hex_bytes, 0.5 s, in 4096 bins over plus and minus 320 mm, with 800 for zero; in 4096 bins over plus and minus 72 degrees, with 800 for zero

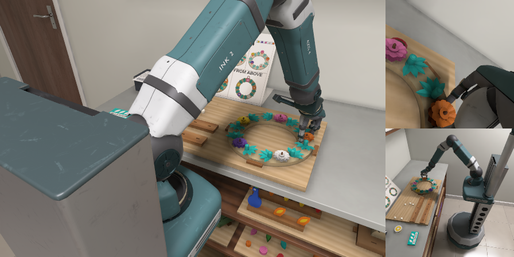R 362 541 752, -2 100 3, 79 0 61, 29, tips 15 16 124, 15 76 125, 7 44 64. Base. Camera 595, -2 56 83, 100 3 0

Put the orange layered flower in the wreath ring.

80280280C800800800DAA800800800800800800800800800800800800
